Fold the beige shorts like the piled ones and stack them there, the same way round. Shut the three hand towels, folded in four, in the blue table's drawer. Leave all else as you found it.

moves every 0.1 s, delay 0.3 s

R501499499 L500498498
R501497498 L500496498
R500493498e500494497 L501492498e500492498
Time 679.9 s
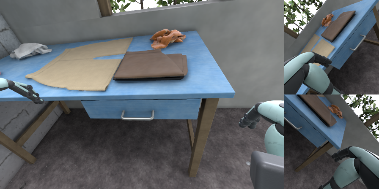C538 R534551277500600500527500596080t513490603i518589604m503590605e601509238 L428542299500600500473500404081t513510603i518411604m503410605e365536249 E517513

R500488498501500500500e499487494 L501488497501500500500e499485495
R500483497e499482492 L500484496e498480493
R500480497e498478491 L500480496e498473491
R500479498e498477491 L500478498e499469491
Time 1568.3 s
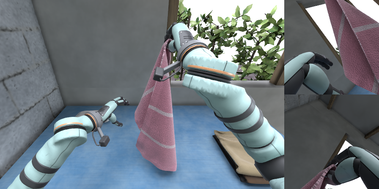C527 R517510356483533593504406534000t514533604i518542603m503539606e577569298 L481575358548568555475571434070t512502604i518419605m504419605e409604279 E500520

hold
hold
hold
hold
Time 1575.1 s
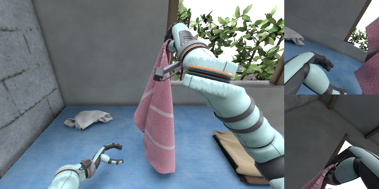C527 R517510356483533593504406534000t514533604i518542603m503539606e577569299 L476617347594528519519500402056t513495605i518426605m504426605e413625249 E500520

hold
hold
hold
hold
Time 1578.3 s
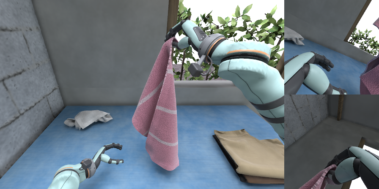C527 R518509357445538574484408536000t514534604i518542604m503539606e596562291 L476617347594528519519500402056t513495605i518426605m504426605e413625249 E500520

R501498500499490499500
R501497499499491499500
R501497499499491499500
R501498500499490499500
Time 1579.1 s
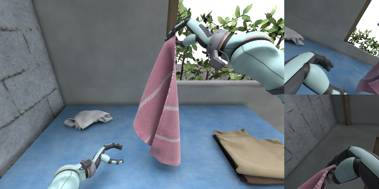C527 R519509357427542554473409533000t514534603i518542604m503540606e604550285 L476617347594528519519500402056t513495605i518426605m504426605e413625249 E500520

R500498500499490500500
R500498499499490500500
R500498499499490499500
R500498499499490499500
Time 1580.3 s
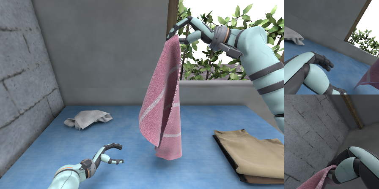C527 R519508357413545519460411523000t514535603i518542604m503540606e589556295 L476617347594528519519500402056t513495605i518426605m504426605e413625249 E500520

hold
hold
hold
hold
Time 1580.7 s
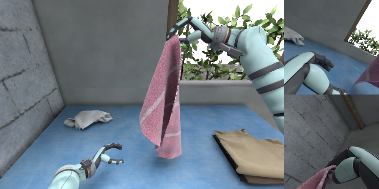C527 R519508357413545518459412523000t514534603i518542604m503540606e589556295 L476617347594528519519500402056t513495605i518426605m504426605e413625249 E500520

hold
hold
hold
hold
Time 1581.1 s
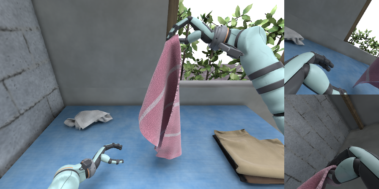C527 R519508357413545518459412523000t514534603i518542604m503540606e589556295 L476617347594528519519500402056t513495605i518426605m504426605e413625249 E500520

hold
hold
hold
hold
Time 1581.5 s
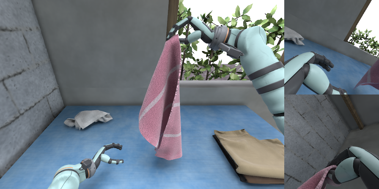C527 R519508357413545518459412523000t514534603i518542604m503540606e589556295 L476617347594528519519500402056t513495605i518426605m504426605e413625249 E500520

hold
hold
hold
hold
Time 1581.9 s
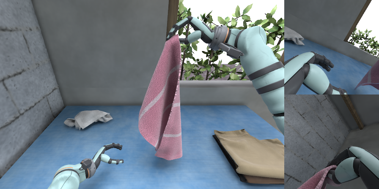C527 R519508357413545518459412523000t514534603i518542604m503540606e589556295 L476617347594528519519500402056t513495605i518426605m504426605e413625249 E500520

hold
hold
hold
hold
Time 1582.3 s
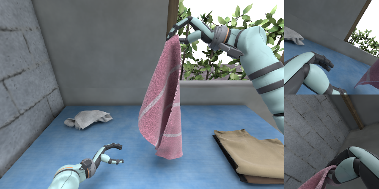C527 R519508357413545518459412523000t514534603i518542604m503540606e589556295 L476617347594528519519500402056t513495605i518426605m504426605e413625249 E500520

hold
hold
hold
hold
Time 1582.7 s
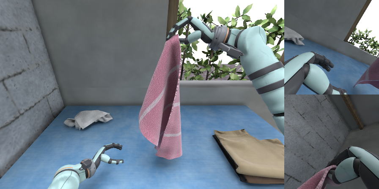C527 R519508357413545518459412523000t514534603i518542604m503540606e589556295 L476617347594528519519500402056t513495605i518426605m504426605e413625249 E500520

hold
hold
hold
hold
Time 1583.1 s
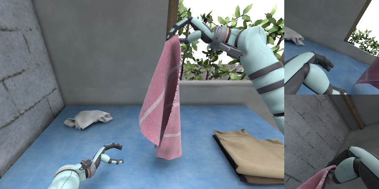C527 R519508357413545518459412523000t514534603i518542604m503540606e589556295 L476617347594528519519500402056t513495605i518426605m504426605e413625249 E500520

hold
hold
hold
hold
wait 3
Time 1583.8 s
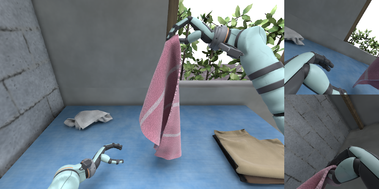C527 R519508357413545518459412523000t514534603i518542604m503540606e589556295 L476617347594528519519500402056t513495605i518426605m504426605e413625249 E500520

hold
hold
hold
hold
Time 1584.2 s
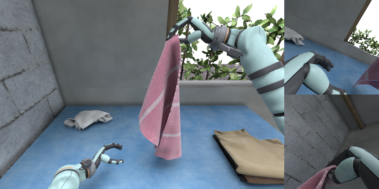C527 R519508357413545518459412523000t514534603i518542604m503540606e589556295 L476617347594528519519500402056t513495605i518426605m504426605e413625249 E500520

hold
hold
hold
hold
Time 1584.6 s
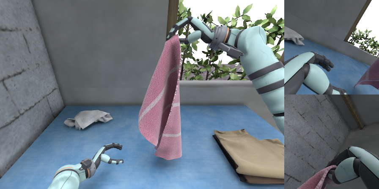C527 R519508357413545518459412523000t514534603i518542604m503540606e589556295 L476617347594528519519500402056t513495605i518426605m504426605e413625249 E500520

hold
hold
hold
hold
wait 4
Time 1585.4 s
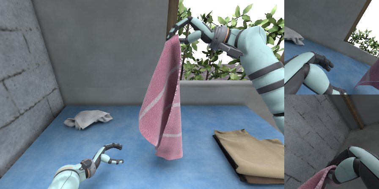C527 R519508357413545518459412523000t514534603i518542604m503540606e589556295 L476617347594528519519500402056t513495605i518426605m504426605e413625249 E500520

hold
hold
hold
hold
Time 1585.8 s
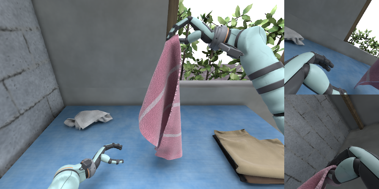C527 R519508357413545518459412523000t514534603i518542604m503540606e589556295 L476617347594528519519500402056t513495605i518426605m504426605e413625249 E500520

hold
L506495499500502499500e506500503
L514492498500503499500t500498500i500501500m500501500e508500507
L522490497500505499500t500494500i500505500m500502500e507499511
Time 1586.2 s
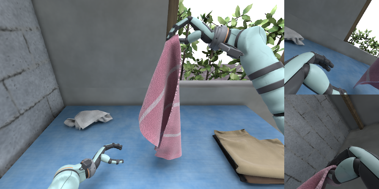C527 R519508357413545518459412523000t514534603i518542604m503540606e589556295 L476617347594528519519500402056t513495605i518426605m504426605e413625249 E500520

L527489497501507499500t500499500i500503500
R500498499 L528488497501507499500t500494500i500505500m500503500
L527488496500507499500t501484498i500511499m500507499
L525489496500507499500t500497500i500503500m500501500
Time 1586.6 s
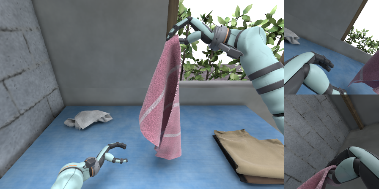C527 R519508357413545518459412523000t514534603i518542604m503540606e589556295 L483614346596527513513500401052t513492605i518429605m504427605e416625253 E500520

L524491497500507499500t500491499i500506500m500505500
L522493498500507499500t499507500i500495500m500499500
L521495498500507500500i500496500m500501500
L519496498500506500500
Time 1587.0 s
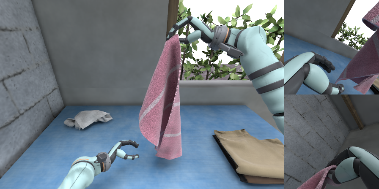C527 R519508357413545518459412523000t514535603i518542604m503540606e589556295 L495610344597525503503500400037t513484604i518436605m504432605e420623259 E500520

L517497498500504499500
L516498497
L516499497500501500500
L516499498
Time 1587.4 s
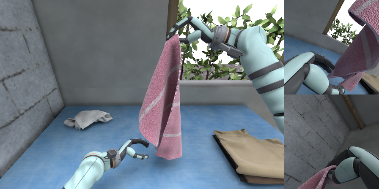C527 R519508357413545518459412523000t514535603i518542604m503540606e589556295 L504609344597524493493500400044t512489604i518432605m504432605e423622264 E500520

L515500498
L513502498
L512502497
L511503497e503498504
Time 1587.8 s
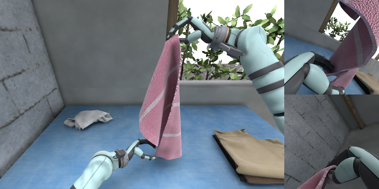C527 R519508357413545518459412523000t514535603i518542604m503540606e589556295 L512609343597524492491500400045t512489604i518432605m504432605e428622265 E500520

L509504498e500496505
L506503499e499496505
L503501499e497497505
L501501499e497498504
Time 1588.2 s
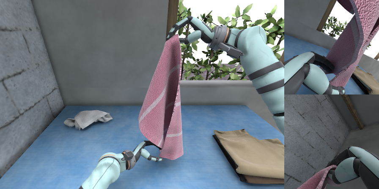C527 R519508357413545518459412523000t514535603i518542604m503540606e589556295 L516611342597524492492500400045t512489604i518432605m504432605e430622265 E500520

hold
hold
hold
hold
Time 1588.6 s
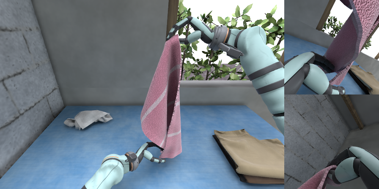C527 R519508357413545518459412523000t514535603i518542604m503540606e589556295 L519613342597524492492500400045t512489604i518432605m504432605e429621267 E500520

hold
hold
Lt501495500i500504500m500504500
Lt501494500i500505500m500505500
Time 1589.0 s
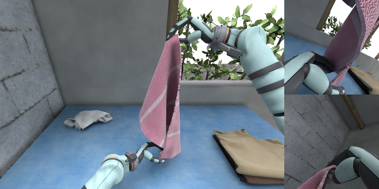C527 R519508357413545518459412523000t514535603i518542604m503540606e589556295 L519613342597524492492500400045t512489604i518432605m504432605e429621267 E500520

Li500505500
Lt500499500i500501500m499500500
Lt501488498i500508499m500504499
Lt500499500i500502500m500502500
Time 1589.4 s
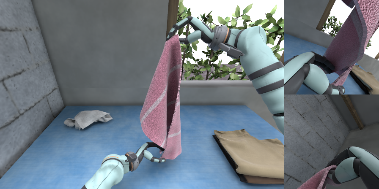C527 R519508357413545518459412523000t514535603i518542604m503540606e589556295 L519613342597524492492500400037t513486604i518435605m504436605e429621267 E500520

Lt501488498i500508499m500505499
Lt499504501i500498501m500500501
Lt499500501i500502501m500502501
Lt499500501i500502501m500503501
